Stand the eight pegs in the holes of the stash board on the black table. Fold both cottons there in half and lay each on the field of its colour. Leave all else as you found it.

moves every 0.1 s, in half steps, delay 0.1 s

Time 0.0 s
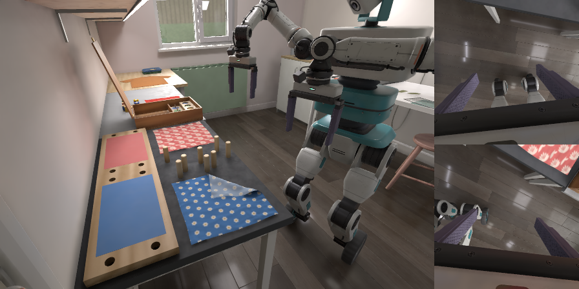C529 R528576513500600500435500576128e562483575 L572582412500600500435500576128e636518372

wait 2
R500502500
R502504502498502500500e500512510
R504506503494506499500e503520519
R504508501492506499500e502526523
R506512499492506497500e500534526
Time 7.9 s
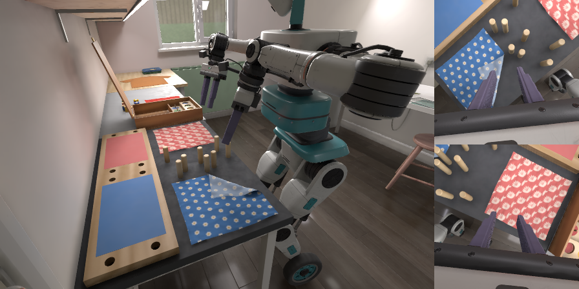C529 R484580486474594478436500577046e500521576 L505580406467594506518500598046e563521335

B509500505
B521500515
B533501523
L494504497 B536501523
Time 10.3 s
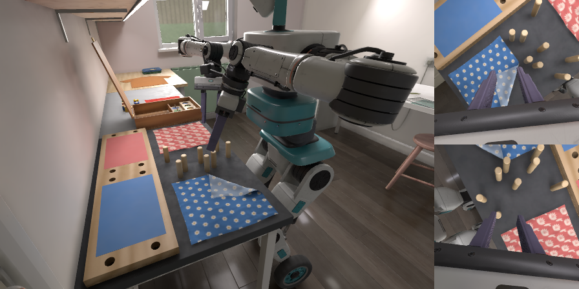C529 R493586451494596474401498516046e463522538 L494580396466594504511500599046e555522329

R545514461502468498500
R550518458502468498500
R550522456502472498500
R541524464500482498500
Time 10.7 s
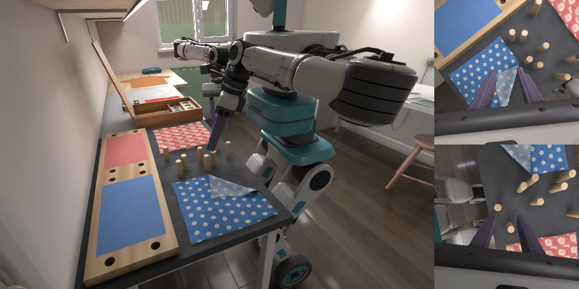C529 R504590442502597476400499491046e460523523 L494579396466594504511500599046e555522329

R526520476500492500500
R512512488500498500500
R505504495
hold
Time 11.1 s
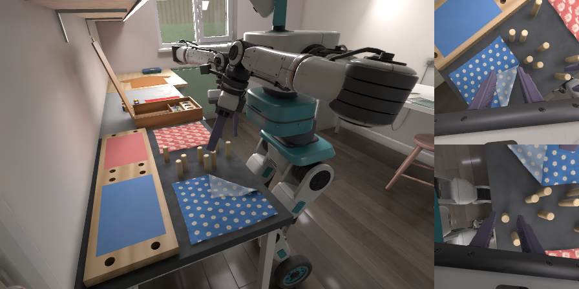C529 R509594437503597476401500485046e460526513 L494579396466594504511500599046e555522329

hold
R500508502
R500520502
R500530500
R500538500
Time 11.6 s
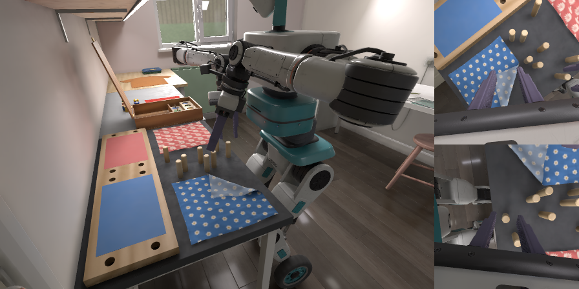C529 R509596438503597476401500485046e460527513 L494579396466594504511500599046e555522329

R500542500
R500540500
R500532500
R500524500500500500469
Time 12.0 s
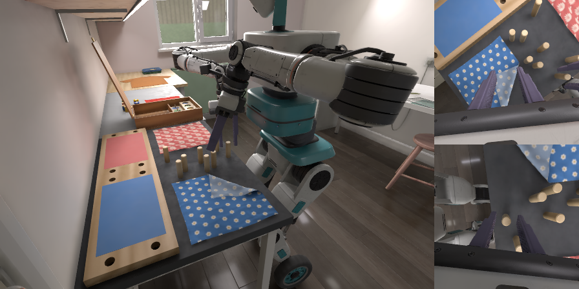C529 R509605438504597476401500485046e460533513 L494579396466594504511500599046e555522329

R500514500
hold
hold
hold
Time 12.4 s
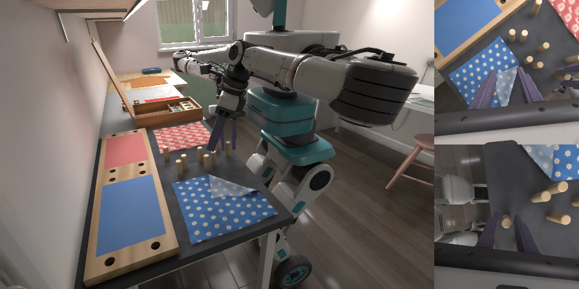C529 R509608438504597476401500485022e461535513 L494579396466594504511500599046e555522329

hold
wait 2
R500482500
R500460500
R498432500e498454502
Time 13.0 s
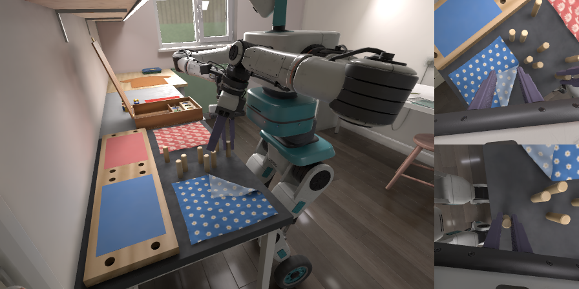C529 R509606438504597476401500485018e460534513 L494580396466594504511500599046e555522329

R490414498500502500500e499442506 Le500496500
R467416492500510500500e499446516
R440430486500520500500
R414456479500526500500
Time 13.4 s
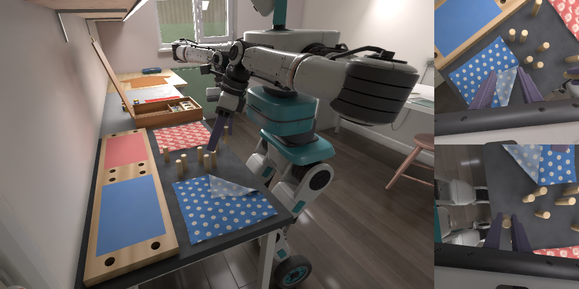C529 R505590437502597476401500489018e460523515 L494580396466594504511500599046e555521329

R401484475500532500500 L500500502
R395496474500534500500 L493504515500502502500
R395500474500534502500 L484510532501504504500
R395502476500532502500 L475518553501504506500
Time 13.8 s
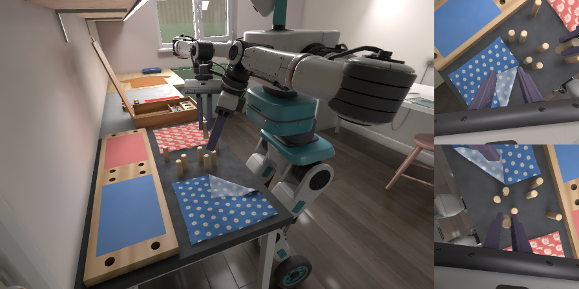C529 R485584432498597476401501512018e460521519 L494580398465594504511500599046e554521330

R395502476500532502500e501494492 L468522570502506511500
R395500476500534502500 L464526581502508513500
R395498474500534502500 L462528583502508513500
R397500474498534502500 L464530581502506511500
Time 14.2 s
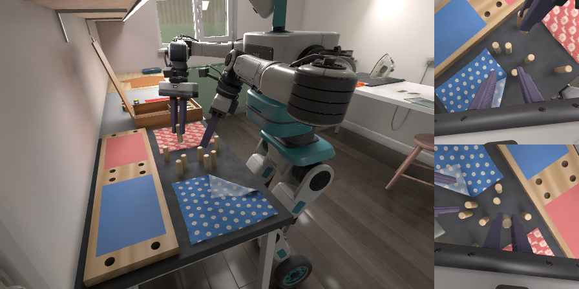C529 R461584427492597478407500536018e460521516 L487585412459591506516500599046e538524336

R397502474498534502500 L468532572503504509500
R397506474500532502500 L477530553
R403516475500530502500e506504452 L486524532502502502500
R428544482500524502500 L493512515
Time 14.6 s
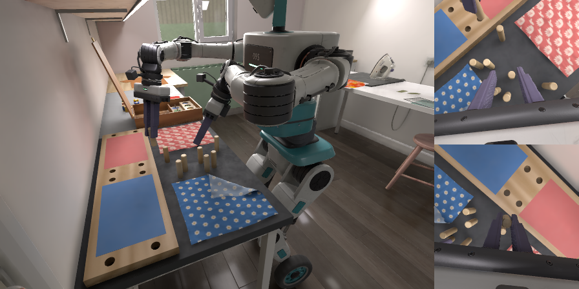C529 R437584421487597481419501559018e461522508 L480592428454589509519500598046e522529348

R455570488500514502500
R479570494500506502500
R494550497
R502526500
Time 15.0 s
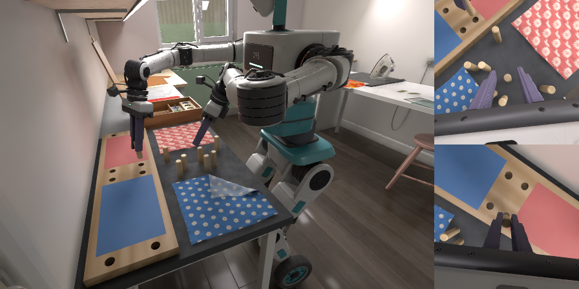C529 R426596419484597483427500569018e462528501 L480593430454588509520500598046e521530349

R502508500 L500500500
hold
hold
R500506498 L500510500
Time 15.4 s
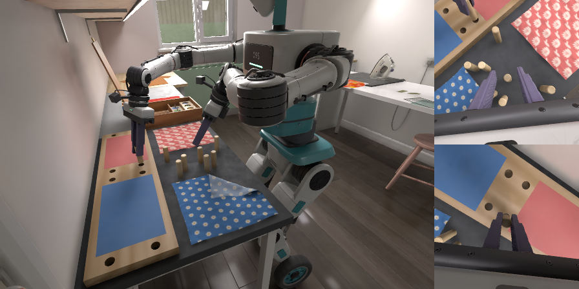C529 R426600419483597482427500569018e462530501 L480593430454588509520500598046e521530349

R498512498 L500520500
R498516498 L500530500
R500516500 L500538500
R500518500 L500542500
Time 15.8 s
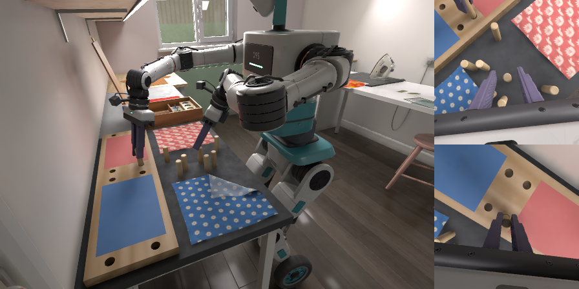C529 R426602418484597483427500568018e462531501 L480599430454588509520500598046e521533349

R500520500 L500540500
R500518500 L500532500
R500510500500500500514 L500524500500500500469
R500506500 L500514500
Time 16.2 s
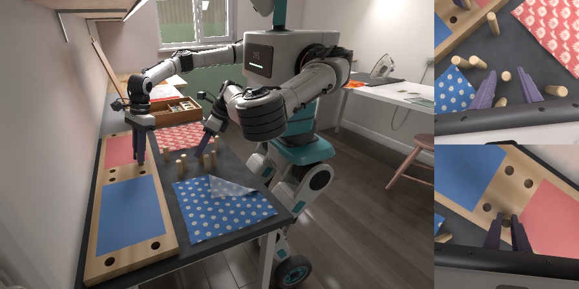C529 R426606418484597483427500569018e462534501 L480607430454588509520500598046e522538349

L500506500
hold
hold
hold
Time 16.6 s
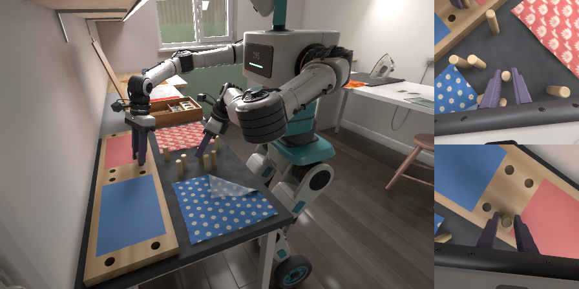C529 R426607418484597483427500568032e462534501 L479608430454588509520500598019e522539350

hold
hold
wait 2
L500482500
L500460500
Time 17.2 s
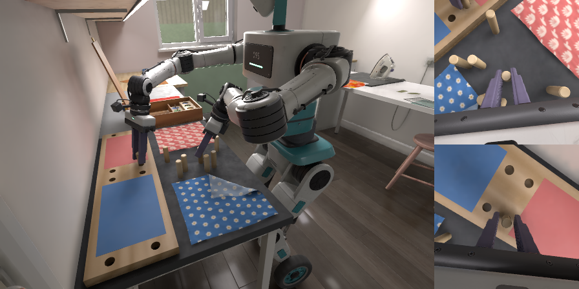C529 R426607418484597483427500568032e462534500 L479608430454588509520500598019e522539350

L498434498
R500498500 L493416495
R500484500e499484504 L475416481
R500464500 L453430468
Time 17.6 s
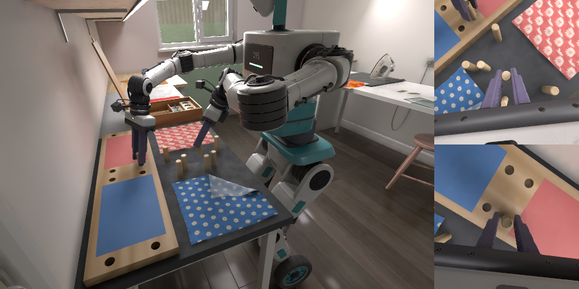C529 R426607418484597483427500568032e462534500 L479594429454588509520500598019e522531349

R500440502 L433456454
R505426509500500502514 L420482444
R510432536495500503500 L415496439500498502500
R516452564493500505500 L415500439
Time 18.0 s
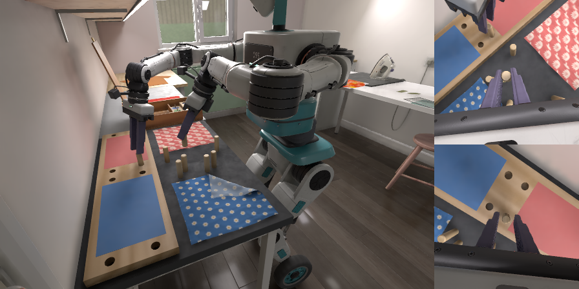C529 R426594419483597482427500569032e462527503 L465584419455589510520500598019e526525344

R523478581490498509500e493484610 L414500443
R533498583490498509500 L412500444500498500500e488496510
R553506558488498508500 L409500452
R571508522488498510500 L405498460500498502500
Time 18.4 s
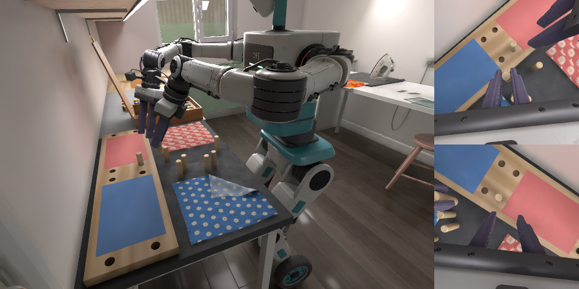C529 R431588435477594475427500568046e460523526 L445584406455589509519499598019e526526344

R576508481490498509500 L402500469
R574504448493498507500 L398500477498498502500
R572504433493498505500 L399508485
R573504431493498505500 L404518492500498502500
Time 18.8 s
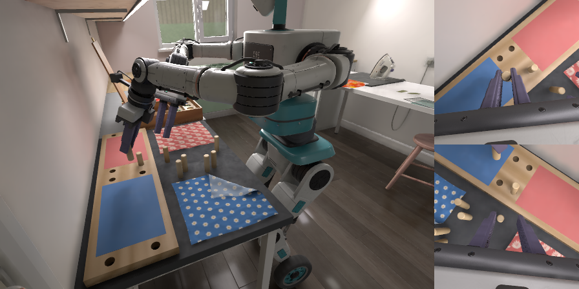C529 R448589432470590467426500567046e461525529 L423584399455589509518499598019e517526353

R568508434493498505500 L428546496
R561512441495500505500 L458568499499498504500
R548516455 L482566499
R531516473e502502466 L496550501
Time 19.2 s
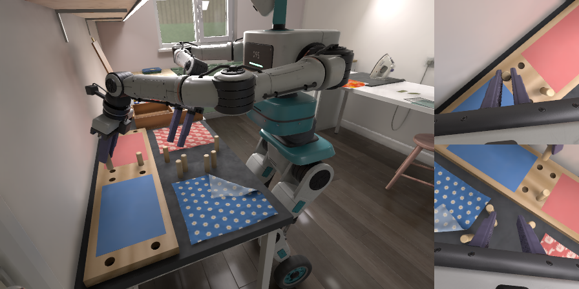C529 R462591418467587463425500567046e460528514 L408593398454588508516499599019e509531365

R514510488498498500500e502500486 L500526502e500514502
hold
hold
hold
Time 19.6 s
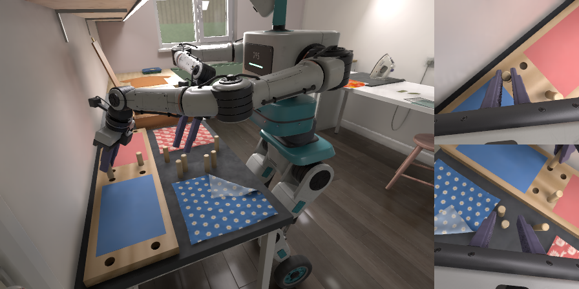C529 R467593414467586462425500566046e461528509 L407599398453588508516500599019e509535366

R498508500 L500508502
R500518500 L500512502
R500530500 L500516500
R500540500 L500518500
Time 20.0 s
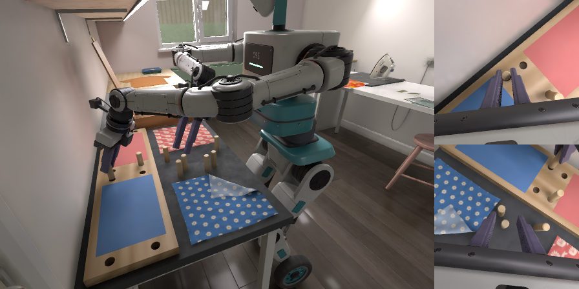C529 R467595414467586462425500566046e461530509 L407601398453588508516500599019e508535367

R500542500 L500520500
R500540500 L500520500
R500534500 L500516500
R500524500500500500468 L500510500500500500514
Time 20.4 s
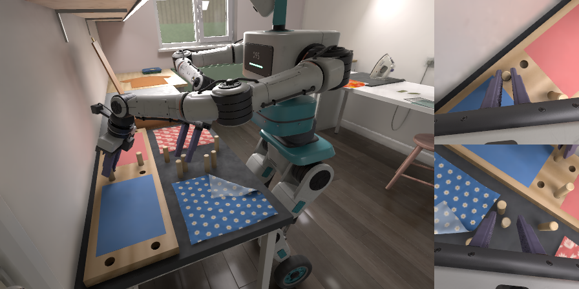C529 R466604414467586462425500566046e461535509 L407605398454588508516500599019e508538367

R500512500 L500506500
R500506500 L500504500
hold
hold
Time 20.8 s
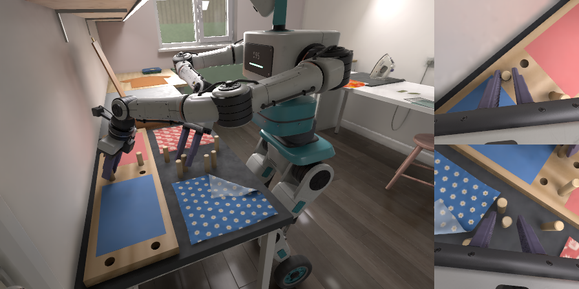C529 R467608414467586462425500566045e461537508 L407607398454588508516500599033e508538367

hold
hold
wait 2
R500482500
R500460500e496468501
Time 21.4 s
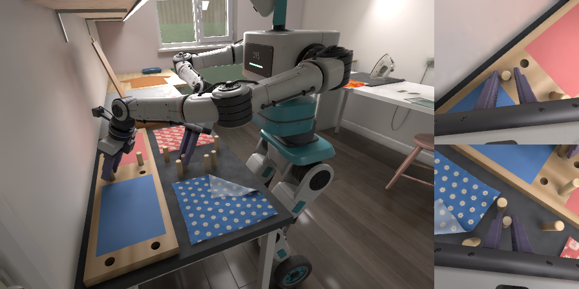C529 R467608414467586462425500566018e461537508 L407607398454588508516500599033e508538367

R500434502
R495416505500502500500
R475416518500508500500
R452428532500514498500
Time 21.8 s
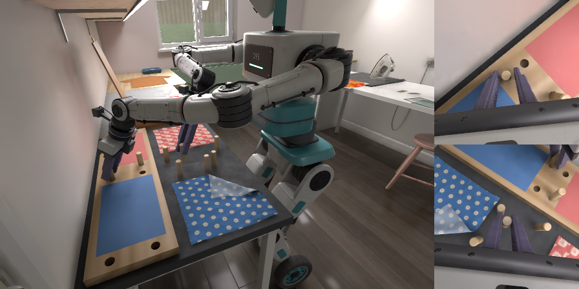C529 R466594415466586462425500566018e460529510 L407607398454588508516500599033e508539367

R431454547500520498500
R417482557500524500500e499488553 L500498500
R411496560500524502500e501494551 L500484500
R413500560502524502500e502500547 L502464500
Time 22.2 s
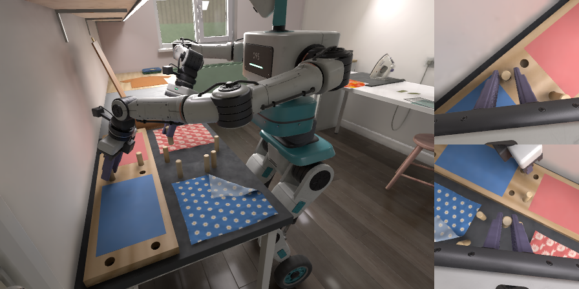C529 R452583425462587467436501576018e460524520 L407607398454588508516500599033e509538367

R413502560502526500500e505500543 L504440501
R413500560500526500500e505498541 L512420502500496498514
R412500562500524500500e505504539 L541434509501490496500
R412498562500524502500e505498529 L570450516501482496500
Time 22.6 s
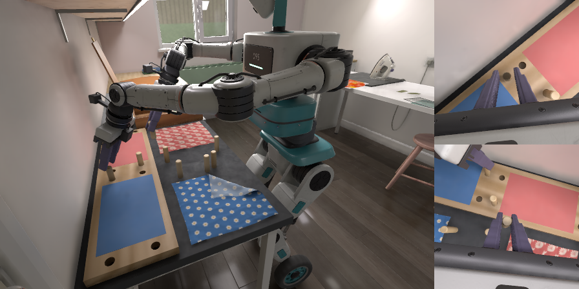C529 R432584438457587476451500587018e461524530 L408595398454588507515500599033e509532365

R415502561500526502500 L590482517501476492500
R415500561500526500500 L596500518501476492500
R414500562502524500500 L600508519501476492500
R415500561502524502500 L602508521502474490500
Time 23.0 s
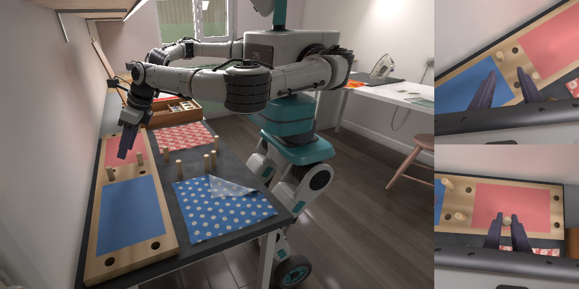C529 R413584452453587484469501595018e462524536 L426588402456590501499499600047e515526355

R415500561500526502500 L602506521502474490500
R414500562500526500500e500496498 L602508521501474492500
R415500561500524500500 L604508522501474492500
R415498559500524502500 L604508522502474490500
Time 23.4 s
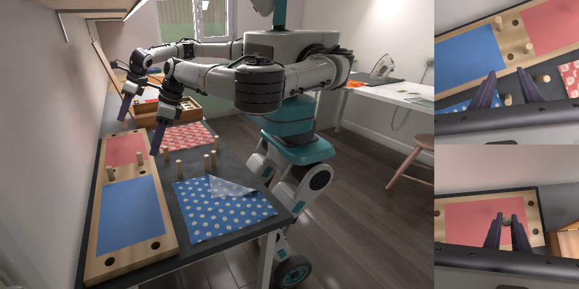C529 R394584466451587494488500599018e462525537 L449589406461592494480498598047e520525350

R417506559500524502500 L602506521502474490500
R421518558502524502500 L602508521502476490500
R442546541502518502500 L598510523501478492500
R466568523500510502500 L590514521501480492500
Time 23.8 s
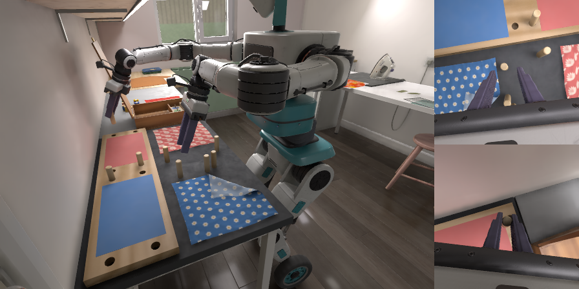C529 R375585480451587503507500600018e461526531 L471590411468594488461499592047e521524349

R486566510e499526492 L568518516501488494500
R498548502e499514496 L543520511501496496500
R500524498 L521512506
L508504501
